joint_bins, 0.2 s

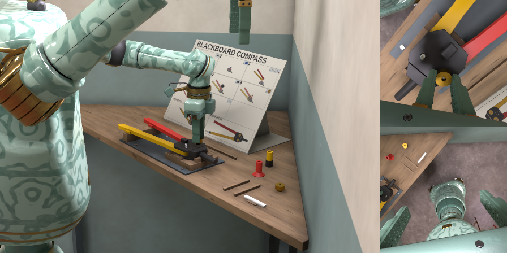R joints 140 17 -105 76 -94 123 -161, 472 -85 444, 0 0 -100, -10 -100 0, 110. L joints 66 55 -68 104 107 -110 -128, 464 296 74, 0 1 -100, 50 87 1, 23. Torso joints 328. Base. Camera 169 -1223 662, 17 93 -34, 98 -17 0

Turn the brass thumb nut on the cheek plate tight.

128 128 128 128 128 128 128 255 126 128 131 128 127 126 96 42 128 128 128 128
